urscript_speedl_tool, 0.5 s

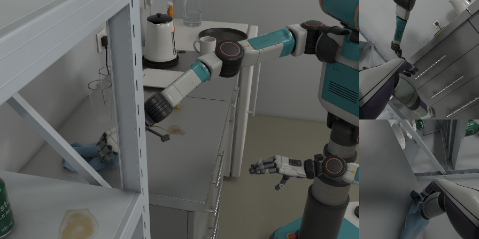R -218 734 977, -58 76 28, -51 -7 -86, 0, tips 15 56 113, 18 68 123, 4 48 118, -13 54 120, -28 56 107. L 295 856 1026, -59 80 14, 78 61 -18, 93, tips 15 10 122, 21 -103 119, 4 -105 123, -13 -106 119, -28 -102 98. Camera 1635, 0 52 85, 100 -1 0

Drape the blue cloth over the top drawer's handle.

speedl(in_tool([-0.058, 0.007, -0.069, 0.00, 0.00, 0.00]), a=5) # right
rq_move(255) # right
set_thumb([-0.004, -0.026, 0.019]) # right
set_index([0.001, 0.018, 0.010]) # right
set_middle([-0.001, 0.008, 0.005]) # right
set_ring([0.000, 0.000, 0.000]) # right
set_little([0.000, 0.000, 0.000]) # right
speedl(in_tool([0.000, 0.000, 0.000, 0.00, 0.00, 0.00]), a=5) # left
rq_move(0) # left
set_thumb([0.000, 0.000, 0.000]) # left
set_index([0.000, 0.000, 0.000]) # left
set_middle([0.000, 0.000, 0.000]) # left
set_ring([0.000, 0.000, 0.000]) # left
set_little([0.000, 0.000, 0.000]) # left
